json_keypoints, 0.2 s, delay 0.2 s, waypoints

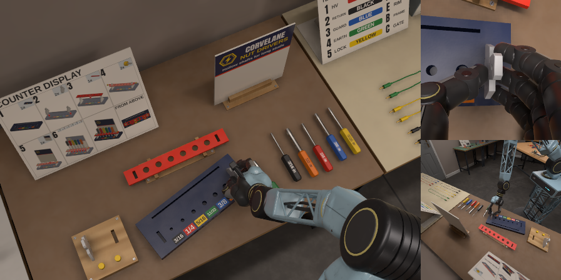R 690 163 867, 42 39 -82, 81 -57 15, 3, tips 0 -14 175, 30 12 178, 0 12 177, -30 11 178. Base. Camera 207 113 2275, 38 11 -92, 30 -95 1
{"arm": {"points": [639.1, 116.9, 965.1, 680.9, 169.9, 865.2, 699.1, 157.1, 868.6], "thumb": [0.0, -13.8, 175.3], "index": [30.3, 11.9, 177.7], "middle": [0.0, 12.1, 177.5], "ring": [-30.3, 10.5, 177.6]}, "base": [0.0, 0.0, 0.000]}

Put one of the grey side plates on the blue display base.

{"arm": {"points": [639.0, 116.8, 964.8, 679.4, 171.1, 864.8, 701.3, 155.8, 869.0], "thumb": [0.0, -14.8, 175.3], "index": [30.3, 14.3, 178.0], "middle": [0.0, 14.8, 177.9], "ring": [-30.3, 11.7, 177.6]}, "base": [0.1, 0.0, 0.000]}
